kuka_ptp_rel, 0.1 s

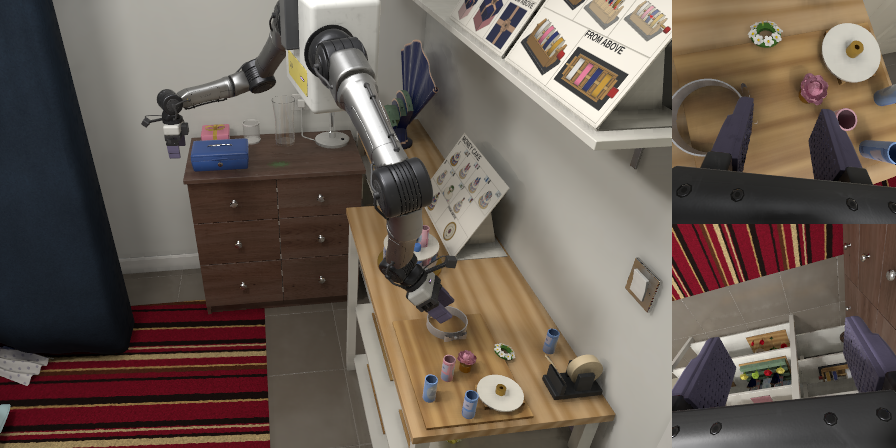R joints 9 47 -19 91 -132 86 28, 432 -446 241, 0 0 -100, -24 -97 0, 94. L joints -5 72 -98 101 35 -59 37, -149 517 153, -62 38 -68, 53 85 0, 50. Torso joints 703. Base. Camera 435 1455 1098, -25 -80 -54, -95 30 0

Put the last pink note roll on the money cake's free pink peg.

L: PTP_REL {A1 0.38, A2 -0.28, A3 0.09, A4 -3.88, A5 0.86, A6 2.14, A7 -3.59}
